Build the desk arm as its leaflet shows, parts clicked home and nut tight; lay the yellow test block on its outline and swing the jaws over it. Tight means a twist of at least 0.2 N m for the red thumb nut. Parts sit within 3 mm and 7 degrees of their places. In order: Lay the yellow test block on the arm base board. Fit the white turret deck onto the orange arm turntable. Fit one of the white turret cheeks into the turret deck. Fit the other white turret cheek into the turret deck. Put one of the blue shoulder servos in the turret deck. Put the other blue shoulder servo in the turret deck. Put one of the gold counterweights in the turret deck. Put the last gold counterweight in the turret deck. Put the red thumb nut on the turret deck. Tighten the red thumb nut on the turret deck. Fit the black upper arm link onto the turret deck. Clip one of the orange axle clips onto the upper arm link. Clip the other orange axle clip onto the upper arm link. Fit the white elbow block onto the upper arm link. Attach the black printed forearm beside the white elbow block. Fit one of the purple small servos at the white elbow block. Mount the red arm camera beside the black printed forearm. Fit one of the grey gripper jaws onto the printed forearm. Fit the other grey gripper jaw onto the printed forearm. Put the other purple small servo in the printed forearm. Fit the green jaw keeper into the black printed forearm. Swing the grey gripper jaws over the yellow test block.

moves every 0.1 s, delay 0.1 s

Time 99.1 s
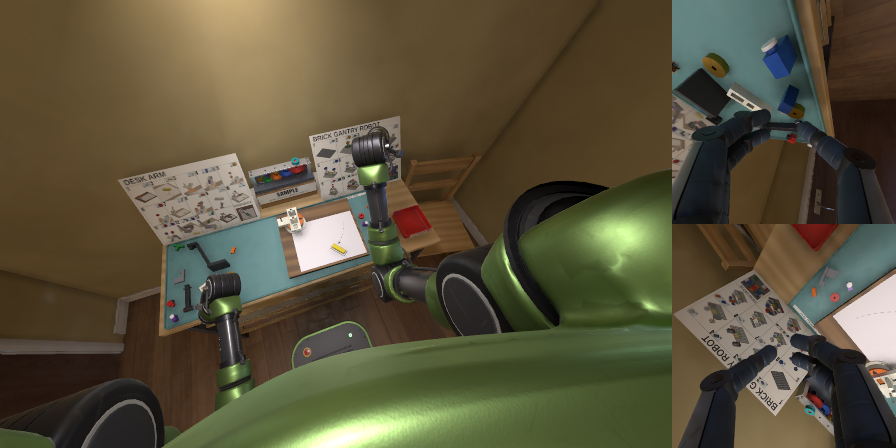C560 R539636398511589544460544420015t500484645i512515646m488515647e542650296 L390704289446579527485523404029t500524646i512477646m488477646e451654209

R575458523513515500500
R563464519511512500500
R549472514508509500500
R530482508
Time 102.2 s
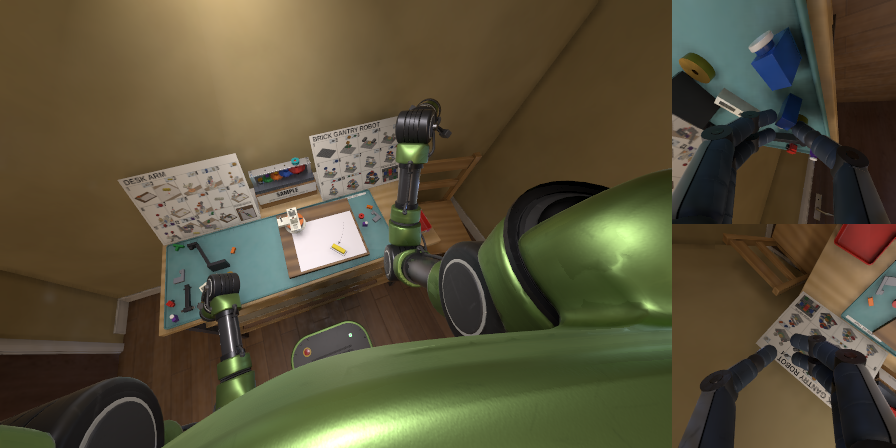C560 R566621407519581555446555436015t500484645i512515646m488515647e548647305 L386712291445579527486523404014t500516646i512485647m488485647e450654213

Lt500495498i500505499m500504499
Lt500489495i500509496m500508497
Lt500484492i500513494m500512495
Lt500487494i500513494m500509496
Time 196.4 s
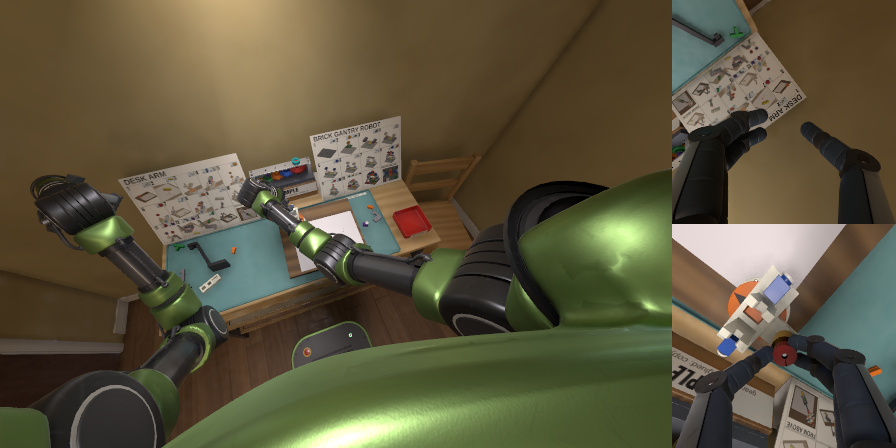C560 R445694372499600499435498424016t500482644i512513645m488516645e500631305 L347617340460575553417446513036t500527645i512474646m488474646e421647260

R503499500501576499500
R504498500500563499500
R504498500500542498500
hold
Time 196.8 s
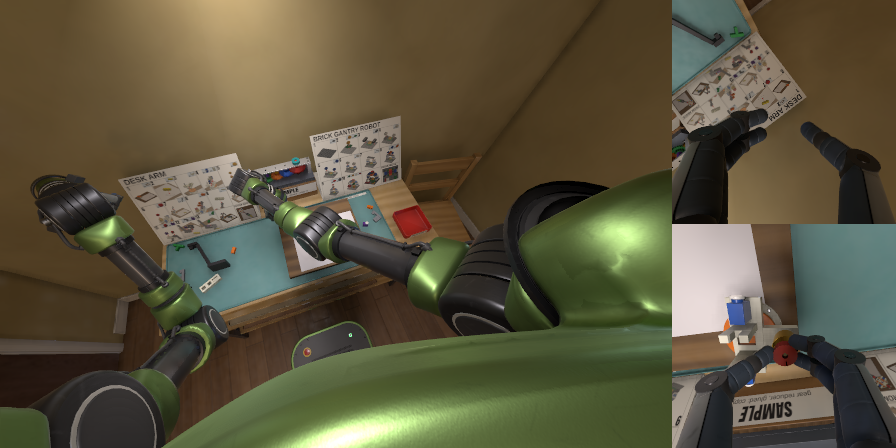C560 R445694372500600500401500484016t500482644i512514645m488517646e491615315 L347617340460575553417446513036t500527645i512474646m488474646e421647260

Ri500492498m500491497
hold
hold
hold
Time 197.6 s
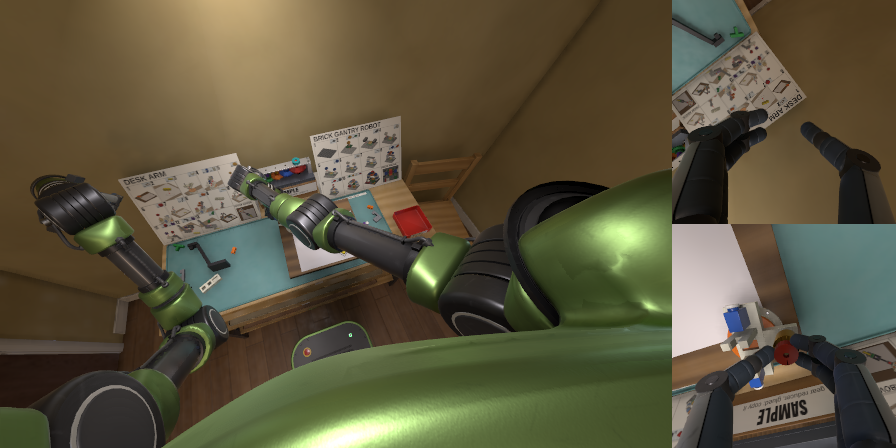C560 R445694372501600500400501490019t500482644i512516646m488519646e490612317 L347617340460575553417446513036t500527645i512474646m488474646e421647260

R503498500500444501500t500497500i500502500m500503500
R502498499500432501500i500501499
R502498499501425500500t500500499
R502498499501422500500t500501500
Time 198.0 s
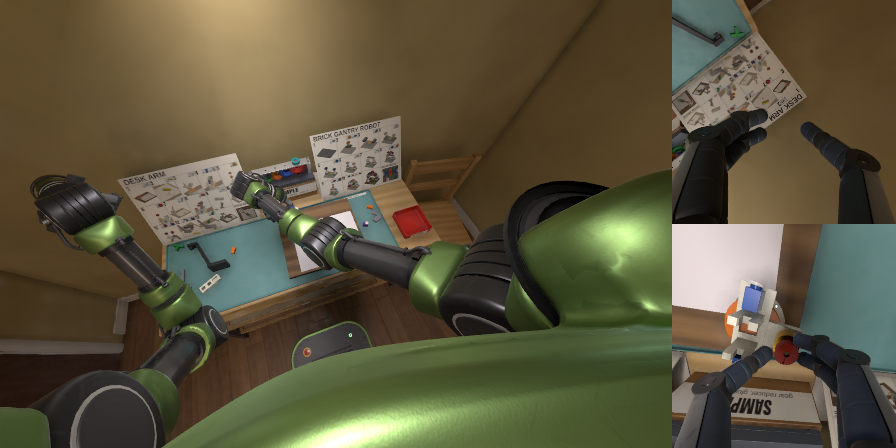C560 R444694373499600498428498431024t500479644i512518646m488521646e498629306 L347617340460575553417446513036t500527645i512474646m488474646e421647260

R502498500502421500500t500499501i500504500
R502498500502421501500t500498501m500501500
R501499500502422501500
R501500500501422502500t500498501i500501501m500500501
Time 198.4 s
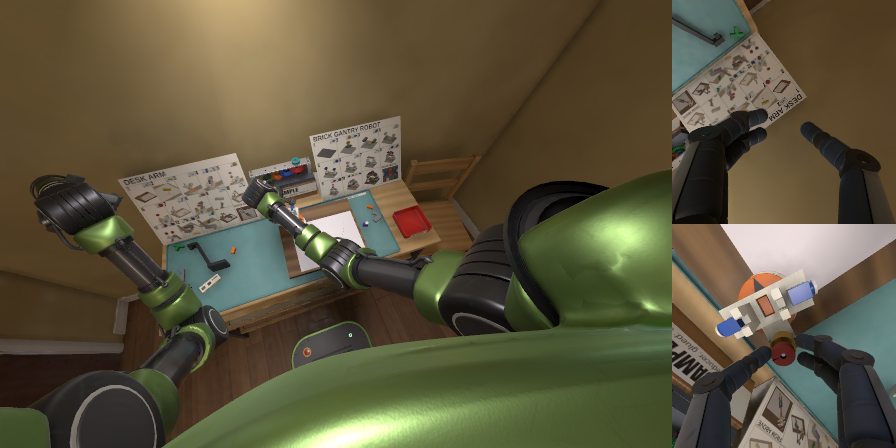C560 R444694373501600498493498400027t500478645i512521646m488522646e507638300 L347617340460575553417446513036t500527645i512474646m488474646e420647260

R501500501502437502500t500498501i500497501m500496500
R501500501502460502500
Ri500495500m500495500
R501499500501494501500t500504499i500498499m500498499
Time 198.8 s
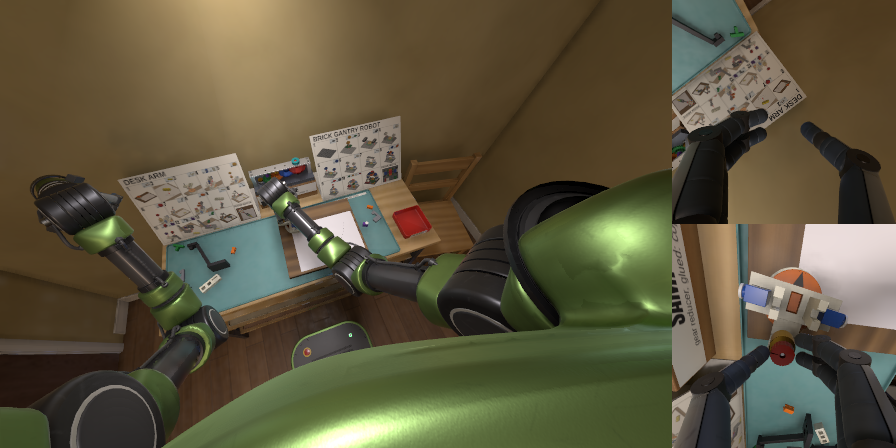C560 R444694373501600500554499416026t500475646i512519647m488519646e515643297 L346617340460575553417446513036t500527645i512474646m488474646e420647260

R501499500500513500500t500509497i500496498m500496498
R502499500500537500500t500505500i500499500m500499500
R502499499500558500500t500499501m500501501
R502499499500570500500t500503499i500497500m500497500
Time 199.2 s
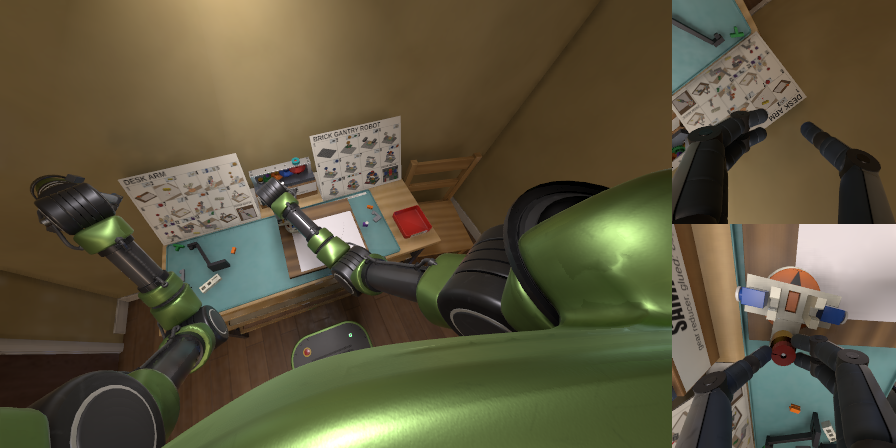C560 R444694373500600499530499405022t500478645i512517646m488517646e513642297 L347617340460575553417446513036t500527645i512474646m488474646e420647260

R502499500501575500500t500509497i500493498m500493498
R501498501502577499500t500512496i500492497m500491497
R502498501502578499500
R502498500501578498500t500511496i500494498m500489496
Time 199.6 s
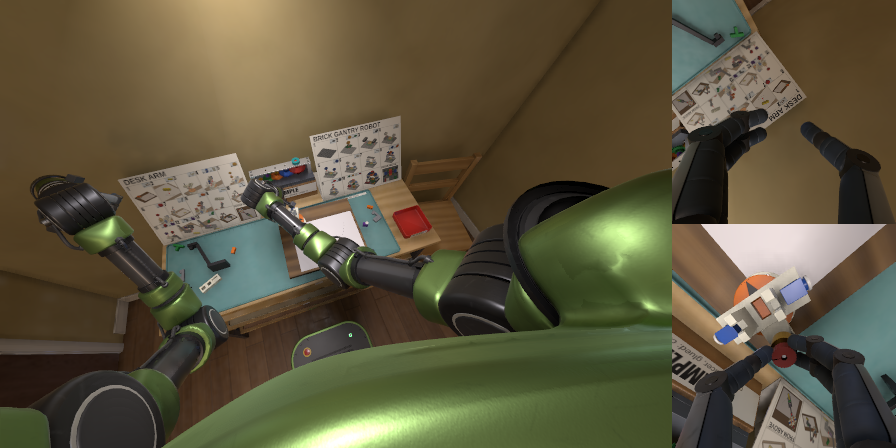C560 R445695373499600498461498408017t500481644i512512645m488516646e506637301 L347617340460575553417446513036t500527645i512474646m488474646e421647260

R503498500501575498500
R503498500501571498500
R504497500501562498500t500506498i500496499m500493498
R504497500500544499500t500501500i500499500m500498500
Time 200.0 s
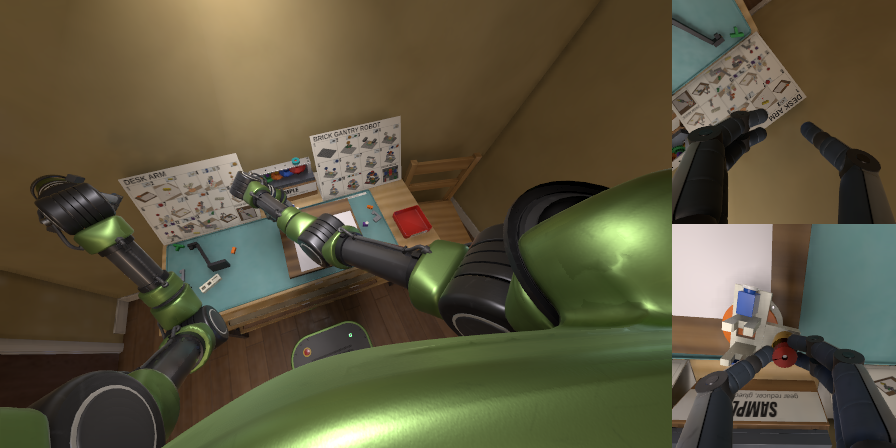C560 R444695373499600500405499470016t500482644i512513645m488517646e492618313 L347617340460575553417446513036t500527645i512474646m488474646e421647260

R504497499500520499500t500499500i500501500m500501500
R504497499499490500500t500497500i500502500m500502500
R504497499499466500500t500496500i500503499m500502499
R503497499499447501500t500497500
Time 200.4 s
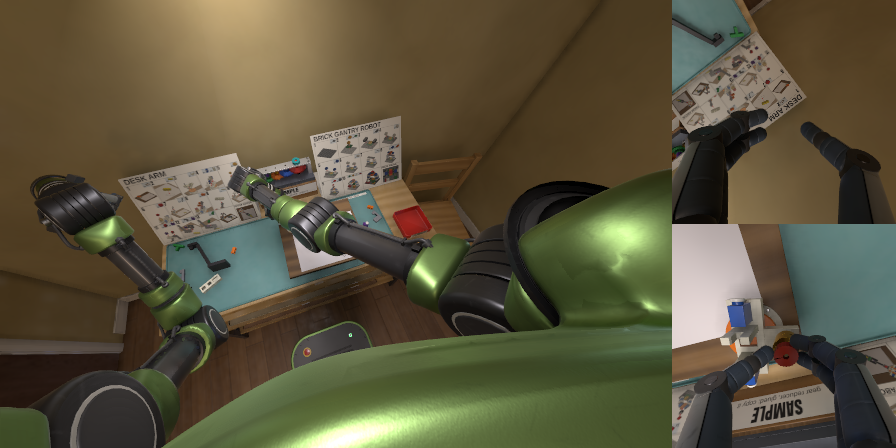C560 R445694373500600500403500475022t500479644i512516646m488520647e492617314 L347617340460575553417446513036t500527645i512474646m488474646e421647260

R503497498500434500500t500499500m500501499
R502498498500427500500t500501500i500501500
R502499499501423500500t500500501i500504501m500502500
R502499500501422500500t500499501i500505502
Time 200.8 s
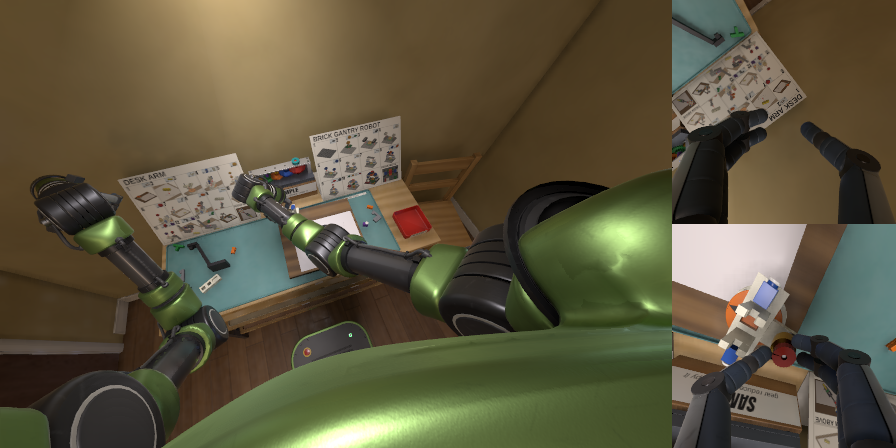C560 R444694373500600498436498424024t500478644i512517645m488521646e498629306 L347617340460575553417446513036t500527645i512474646m488474646e421647260

R502499500502422501500
R502499500502422501500
R501500500502422501500i500499500m500501501
R501500500502436501500t500501500i500495500m500497501
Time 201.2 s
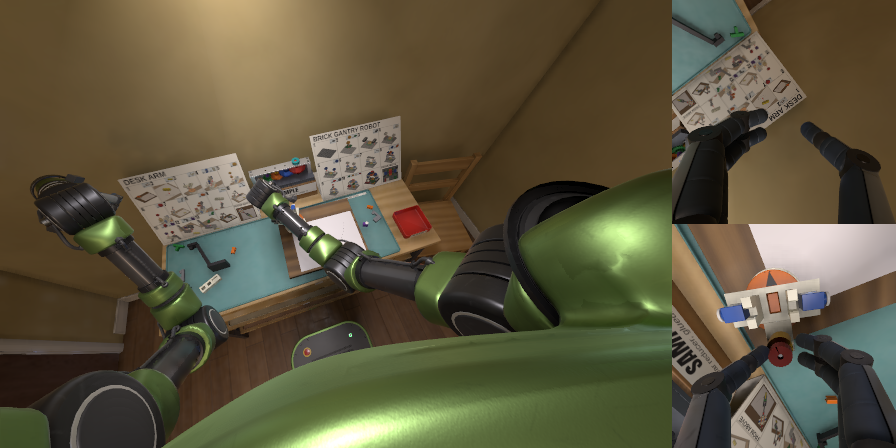C560 R444694373501600498513498401029t500475646i512521647m488522646e510640299 L347617340460575553417446513036t500527645i512474646m488474646e420647260

hold
Rm500495500 L501499499
R501499500500494501500t500503499i500499499m500499499
R502499500500513501500t500507498i500497499m500497499
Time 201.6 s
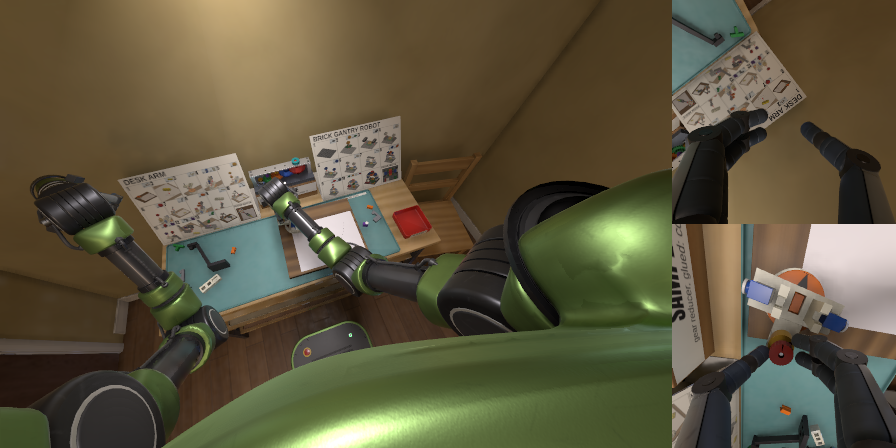C560 R444694373501600500555499417025t500476646i512516646m488519647e515643297 L347617340460575553417446513036t500527645i512474646m488474646e420647260

R502499499500537500500t500511496i500494497m500494497
R502500499500558500500t500513495i500493497m500492497
R502499499500570500500t500511496m500494498
R503498500501576500500t500511497i500494499m500494499
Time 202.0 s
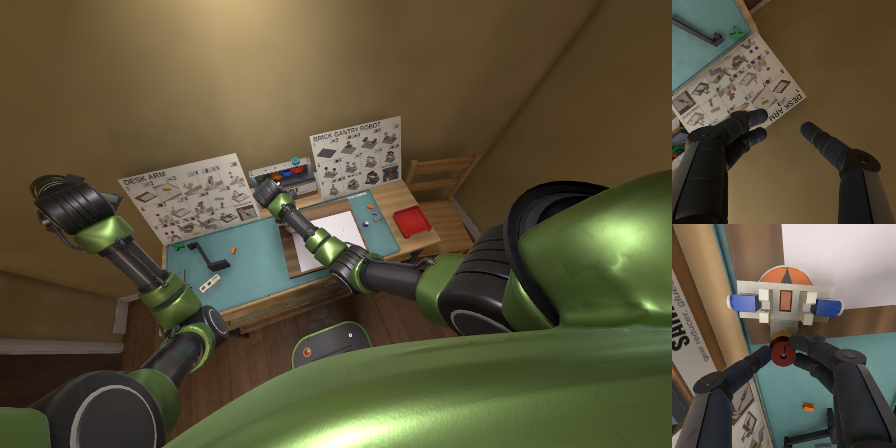C560 R444695373500600498521498402017t500480644i512513645m488516645e513642297 L347617340460575553417446513036t500527645i512474646m488474646e420647260

R503498500502578499500
R503498501502578498500m500493498
R503499500502578498500i500492497m500491497
R503499500501575498500
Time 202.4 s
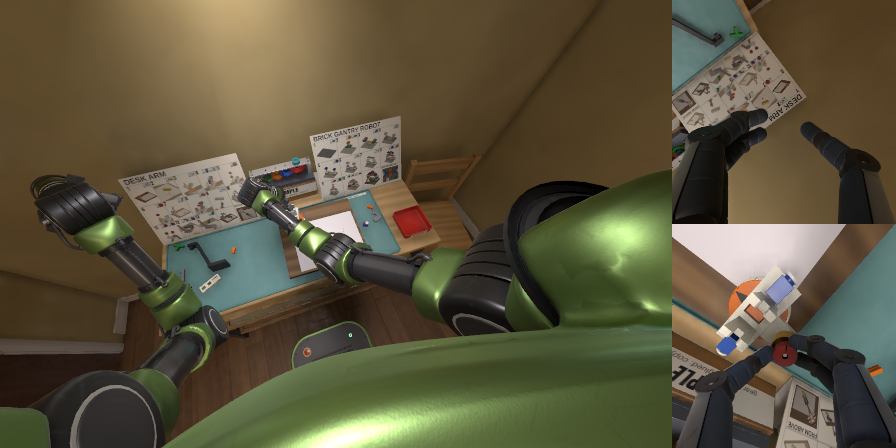C560 R444695373499600498435498424017t500482644i512514646m488517646e500631305 L347617340460575553417446513036t500527645i512474646m488474646e421647260

R503499500501570498500
R504498501500562498500
R504498500500543498500
R505498499500525499500
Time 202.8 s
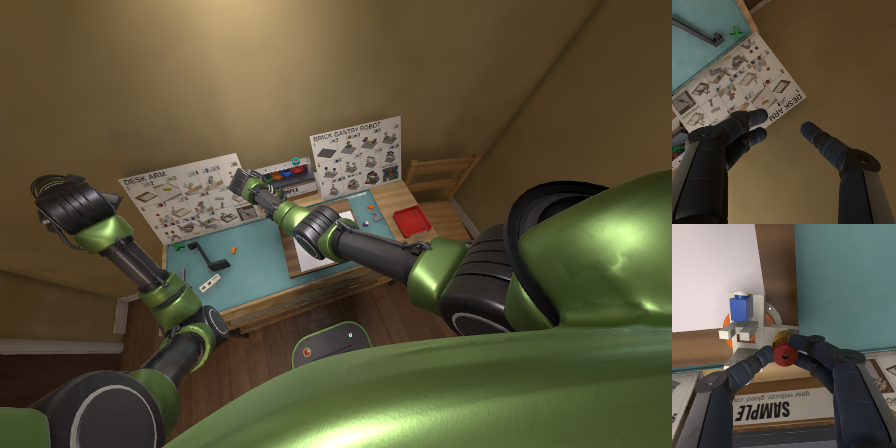C560 R444694373500600500402500482017t500482644i512514645m488517646e490613316 L347617340460575553417446513036t500527645i512474646m488474646e421647260

hold
hold
hold
hold
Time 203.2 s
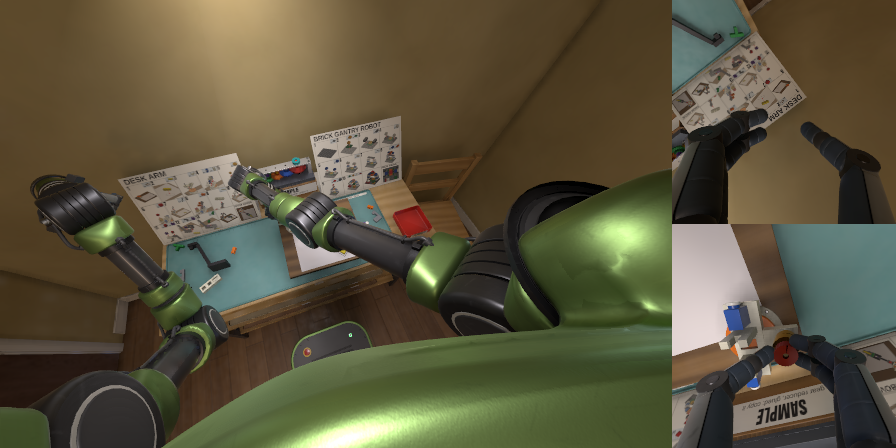C560 R445694373501600500400501491017t500482644i512514645m488517646e489611317 L347617340460575553417446513036t500527645i512474646m488474646e421647260

R504499500t500506498i500493498m500492498
R504499501500498500500t500501499i500498499m500497499
R503498502500486501500t500499500i500501500m500501500
R503498502500471501500t500497500i500502500m500502500
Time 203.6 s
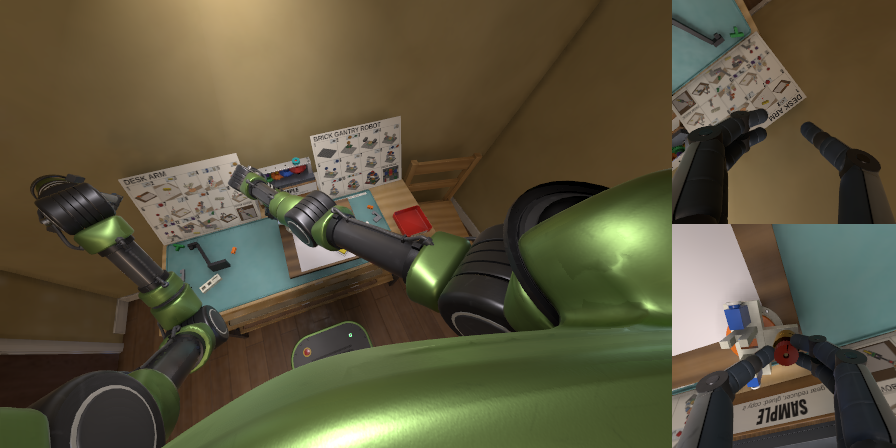C560 R445694373501600500401501489019t500482644i512516646m488519646e489610317 L347617340460575553417446513036t500527645i512474646m488474646e421647260

R503498501500457501500t500496500i500502500m500503500
R503498500500444501500t500497500
R502498499500434500500t500499500
R502498499500427500500i500499499
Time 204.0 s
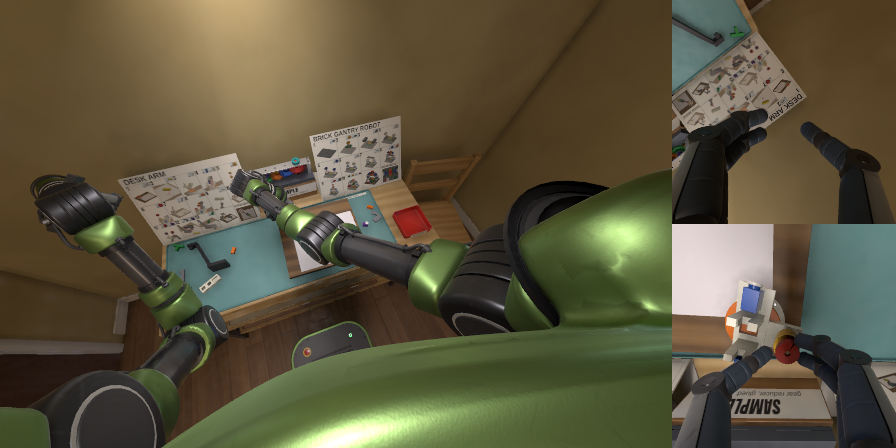C560 R445694374499600499414499449025t500478644i512520646m488521646e494622311 L347617340460575553417446513036t500527645i512474646m488474646e421647260

R502498499501423500500
R502498499502422500500t500499501i500503500
R502499500502422501500t500498501i500504501m500501500
R501499500502422501500t500498501
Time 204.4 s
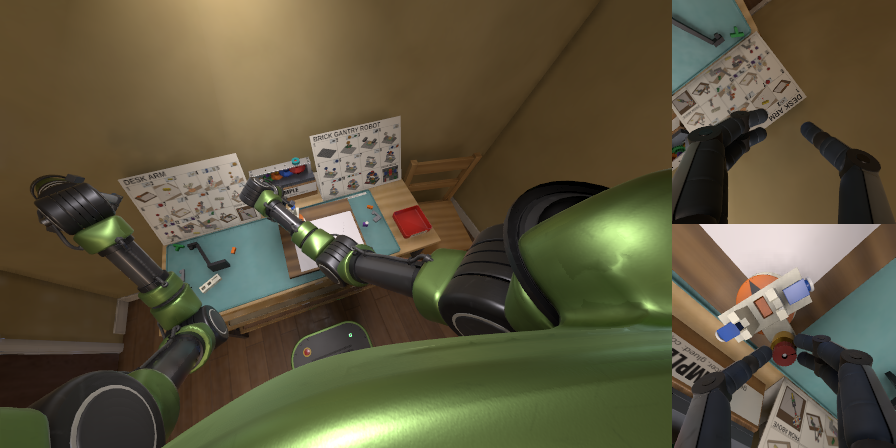C560 R444694374501600498478498402026t500478645i512520646m488522646e505636302 L347617340460575553417446513036t500527645i512474646m488474646e421647260

R501500501501424502500t500502501i500498501m500497501
R501500501502443502500t500504500i500496500m500496500
Rt500499500i500495500m500495500
Rt500502499i500499499m500499499
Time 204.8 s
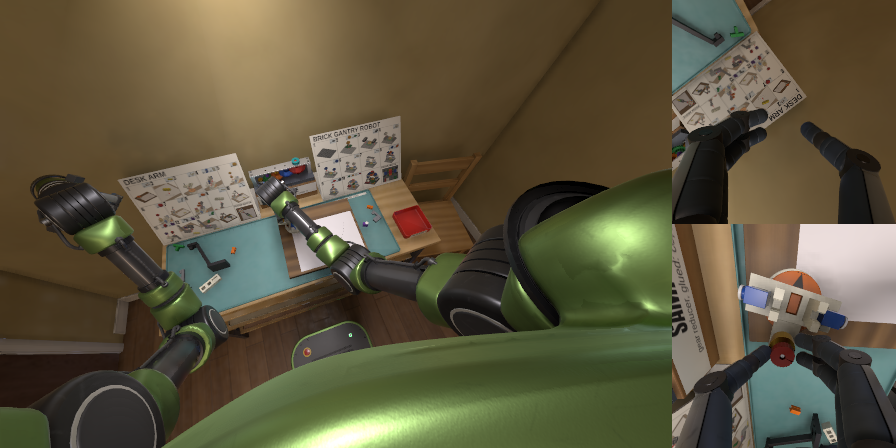C560 R444694374501600499552499415024t500478646i512518647m488519647e515642298 L346617340460575553417446513036t500527645i512474646m488474646e420647260

R501499499500499501500t500506498i500497499m500497499
R501500499500520500500t500512497i500493498m500493498
R502500499499544500500t500514495i500491497m500491497
R502500499500562500500t500512496
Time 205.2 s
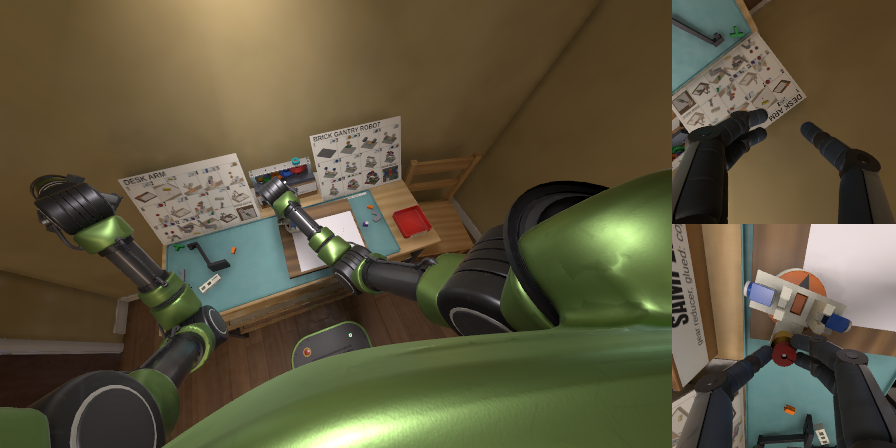C560 R444694374500600499541499409017t500481645i512513645m488517646e514642298 L347617340460575553417446513036t500527645i512474646m488474646e420647260

R502499499501573500500t500512496m500490497
R502499500502577499500i500496499
R502499500502578499500
R502499501501578499500
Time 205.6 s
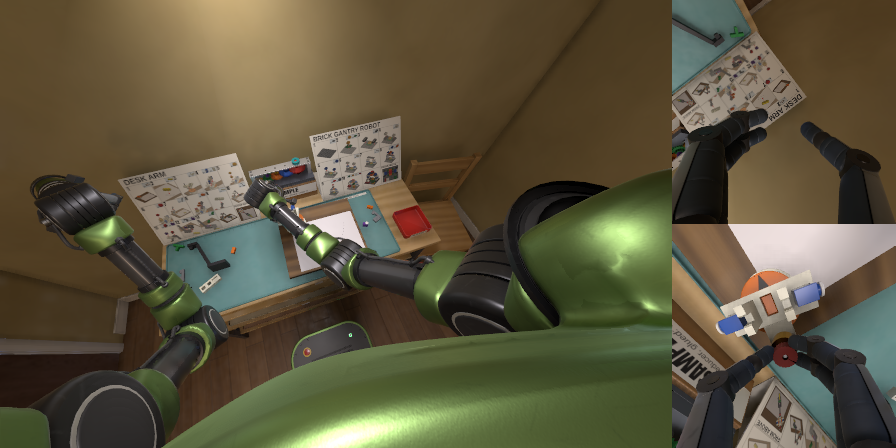C560 R444695374499600498475498403016t500482644i512513645m488518646e508638300 L347617340460575553417446513036t500527645i512474646m488474646e420647260

R502499501501577498500
R503498501501570498500
R503498500501561498500
R503499500500553498500
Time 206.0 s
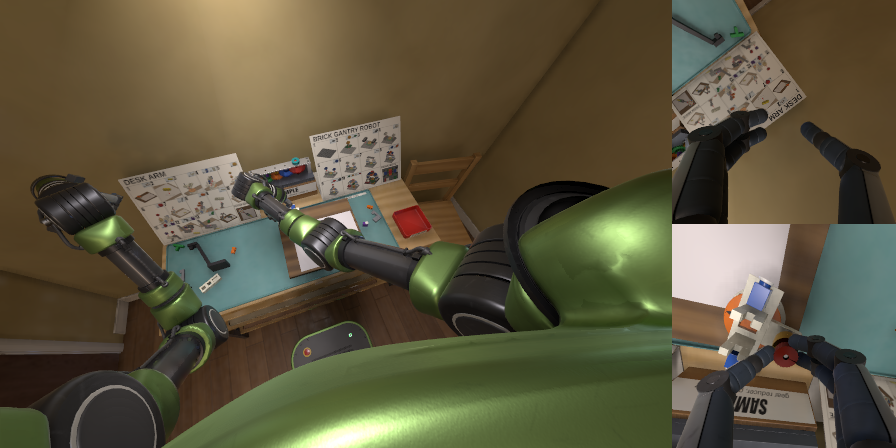C560 R444695374499600499411499455016t500483644i512514645m488518646e494622311 L347617340460575553417446513036t500527645i512474646m488474646e420647260

R503499499500542498500t500505498i500497499m500494498
R504498498500528499500t500499500i500500501m500499500
R504498498500509499500t500499500i500502500m500502500
R504498498500489499500t500498500i500503500m500503500
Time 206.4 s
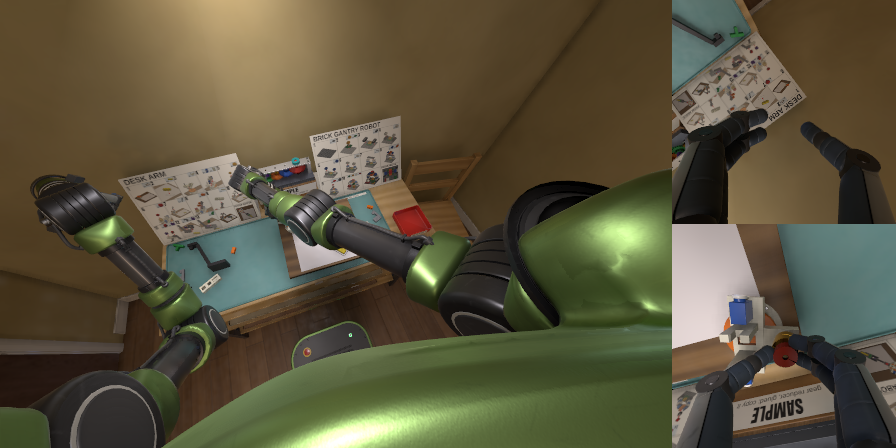C560 R444695374500600500401500488018t500481644i512514646m488519646e488609318 L347617340460575553417446513036t500527645i512474646m488474646e421647260

R504497498500474500500t500497500i500504500m500503500
R504497498500465500500i500503500
R503497498500454500500i500504500
R502498499500442500500t500498501i500504501m500501500
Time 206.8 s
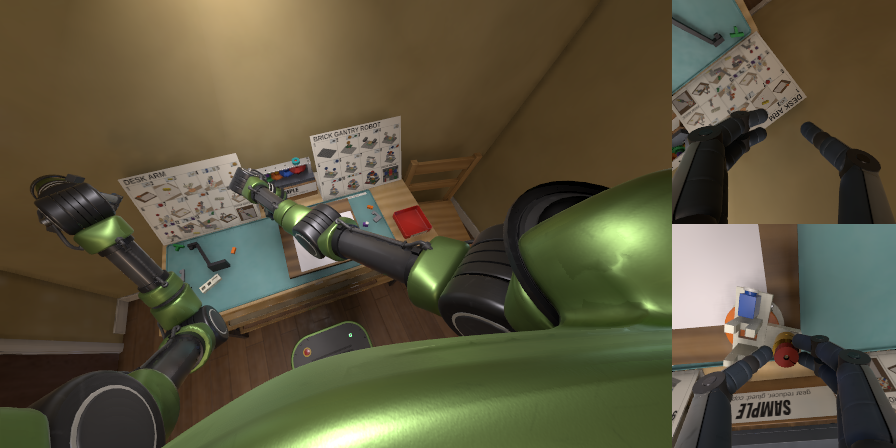C560 R445694374500600499407500464024t500479644i512518645m488522646e492618313 L347617340460575553417446513036t500527645i512474646m488474646e421647260

R502498499500431500500i500504501
R502498499501425500500m500501500
R503498499501423500500t500499500i500502500
R502499500501422501500
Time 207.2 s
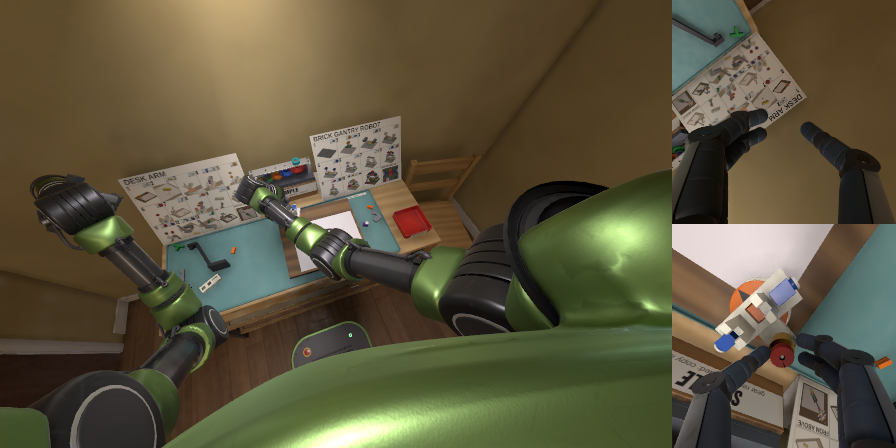C560 R445694374500600498462498407029t500476645i512522646m488523647e504635302 L347617340460575553417446513036t500527645i512474646m488474646e421647260

R502499500501422501500i500501500
R501500500502422502500t500499500m500499500
R501500501502437502500t500501500i500496500m500495500
R500500501502459502500t500501500
